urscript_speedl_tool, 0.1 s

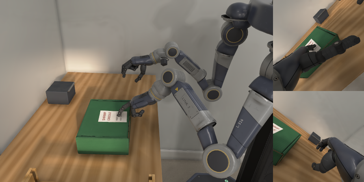R -21 457 968, -42 91 2, -91 -42 3, 50, tips 15 14 124, 24 79 125, 6 79 125, -10 40 66, -21 39 60. L 23 529 730, -2 100 0, 97 2 -25, 96, tips 123 -11 37, 30 -133 108, 5 -134 118, -9 -33 67, -19 -34 62. Base. Camera 608, 1 48 88, 100 -2 0

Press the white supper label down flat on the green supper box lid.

speedl(in_tool([-0.001, -0.004, 0.002, 0.00, 0.00, 0.00]), a=5) # right
rq_move(122) # right
set_thumb([0.000, 0.000, 0.000]) # right
set_index([0.000, 0.000, 0.000]) # right
set_middle([0.000, 0.000, 0.000]) # right
set_ring([0.000, 0.000, 0.000]) # right
set_little([0.000, 0.000, 0.000]) # right
speedl(in_tool([0.000, 0.000, 0.000, 0.00, 0.00, 0.00]), a=5) # left
rq_move(0) # left
set_thumb([0.000, 0.000, 0.000]) # left
set_index([0.000, 0.000, 0.000]) # left
set_middle([-0.012, -0.017, -0.020]) # left
set_ring([0.000, 0.000, 0.000]) # left
set_little([0.000, 0.000, 0.000]) # left
set_base([0.000, 0.000, 0.00])
